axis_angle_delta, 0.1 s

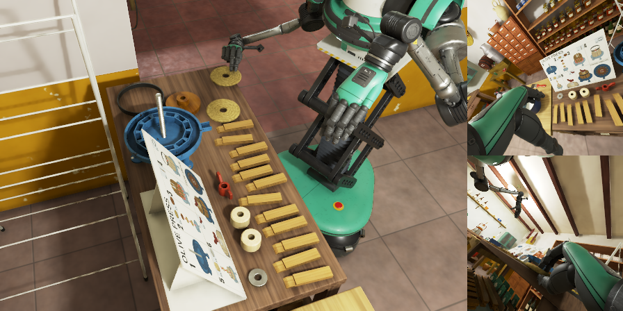R 248 -373 8, 74 56 -37, 30 23 93, 8, tips 15 35 124, 23 57 125, 6 58 125, -10 40 62, -21 39 56. L 555 266 374, 0 0 -100, -100 0 0, 96, tips 15 12 123, 21 -106 124, 4 -106 125, -13 -107 122, -28 -104 102. Base. Camera 1222 583 1018, -48 -47 -74, -71 70 2

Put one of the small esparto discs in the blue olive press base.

right position: 0.0 0.0 0.0; rotation: -0.50 0.87 -0.03 0.2; gripper: 0.0; thumb: 0.1 1.3 -0.4; index: -0.1 -0.7 -0.3; middle: 0.0 -0.7 -0.3; ring: 0.0 0.0 -0.4; little: 0.0 0.0 -0.2
left position: 0.0 0.0 0.0
